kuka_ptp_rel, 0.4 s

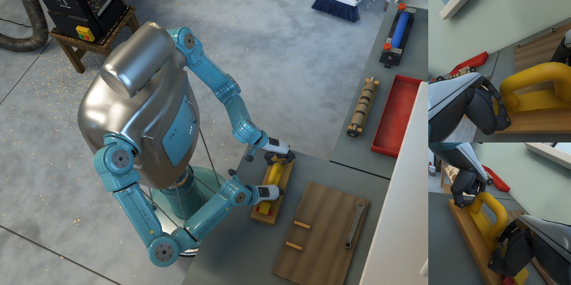R joints 49 36 -66 109 33 -58 44, 471 -67 30, -5 16 -99, 89 45 3, 10, tips 18 29 106, 18 63 108, 7 44 65. L joints 28 12 -48 110 -12 -95 76, 471 74 32, 10 -15 -98, -90 -45 -3, 9, tips 17 -29 106, 18 -63 108, 7 -43 65. Torso joints 288. Base. Camera 740 -649 1473, -32 43 -84, 92 36 -16

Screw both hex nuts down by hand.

R: PTP_REL {A1 1.30, A2 0.50, A3 -0.70, A4 -1.34, A5 4.50, A6 2.16, A7 -5.67}
R: GRIP(8.9)
R: SET_thumb({thumb_x 0.0, thumb_y 1.7, thumb_z 0.1})
R: SET_middle({middle_x -1.0, middle_y -0.2, middle_z 6.7})
L: PTP_REL {A1 -0.13, A2 -1.81, A3 0.05, A4 -1.16, A5 -2.34, A6 -2.06, A7 2.42}
L: GRIP(8.4)
L: SET_index({index_x 0.3, index_y 1.8, index_z 0.4})
L: SET_middle({middle_x 0.0, middle_y -0.8, middle_z 7.2})
